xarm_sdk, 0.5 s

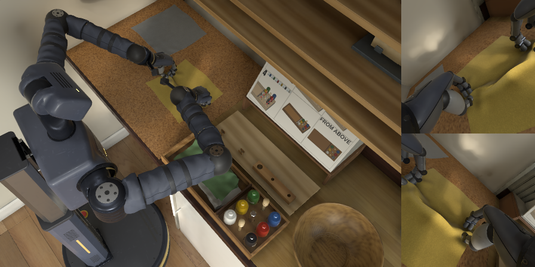R 551 69 14, 2 3 -100, 97 25 3, 11, tips 16 36 122, 23 60 124, 6 63 124, -10 40 64, -21 40 58. L 524 263 12, 3 -3 -100, -100 -3 -3, 1, tips 16 -44 120, 23 -61 123, 6 -59 122, -9 -40 61, -21 -40 55. Base. Camera 67 -691 1332, 27 42 -87, 84 -55 0
right.set_servo_cartesian([550.8, 68.8, 13.8, 178.2, -1.5, 104.5])
right.set_gripper_position(99)
right.move_thumb(15.7, 35.6, 122.3)
right.move_index(23.1, 60.5, 124.2)
right.move_middle(6.2, 63.0, 123.8)
right.move_ring(-9.7, 40.4, 64.1)
right.move_little(-21.3, 39.6, 58.0)
left.set_servo_cartesian([524.1, 263.4, 12.4, -178.3, -1.5, -88.6])
left.set_gripper_position(7)
left.move_thumb(16.4, -43.8, 119.7)
left.move_index(22.7, -60.7, 123.4)
left.move_middle(6.2, -58.6, 122.2)
left.move_ring(-9.4, -39.9, 60.8)
left.move_little(-21.2, -39.7, 55.1)
base.move(0.0, 0.0, 0.0)

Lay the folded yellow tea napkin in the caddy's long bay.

right.set_servo_cartesian([552.0, 69.0, 12.8, 178.1, -1.5, 104.4])
right.set_gripper_position(0)
right.move_thumb(17.2, 53.5, 116.9)
right.move_index(22.3, 50.6, 121.2)
right.move_middle(5.4, 54.1, 121.1)
right.move_ring(-9.6, 40.3, 58.5)
right.move_little(-20.9, 39.5, 53.8)
left.set_servo_cartesian([523.5, 264.0, 11.2, -178.4, -1.5, -88.6])
left.set_gripper_position(0)
left.move_thumb(17.4, -53.9, 116.1)
left.move_index(22.2, -51.9, 121.9)
left.move_middle(5.2, -51.5, 120.5)
left.move_ring(-10.4, -40.9, 57.1)
left.move_little(-21.3, -41.7, 51.1)
base.move(0.2, 0.0, 0.0)
